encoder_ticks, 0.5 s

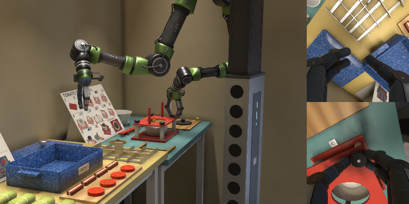R joints -48 -22 108 -36 -66 -113, 305 -62 105, 0 0 -100, -99 17 0, 24, tips 0 -21 146, 12 20 147, -12 19 147. L joints 48 18 89 -42 -106 -98, 353 630 253, 0 0 -100, -79 61 0, 27, tips 0 23 145, 12 -21 147, -12 -21 147. Torso joints 814. Base. Camera -736 1902 536, 51 -85 -16, -86 -51 0
1505,1792,3272,1633,1301,763,24,0,-21,146,12,20,147,-12,19,147,2595,2252,3065,1573,847,931,27,0,23,145,12,-21,147,-12,-21,147,814,0,0,2048

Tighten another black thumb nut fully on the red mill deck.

1486,1813,3255,1605,1205,884,3,0,12,128,12,-8,135,-12,-8,135,2595,2252,3066,1573,847,930,27,0,22,146,12,-21,147,-12,-21,147,814,0,0,2048
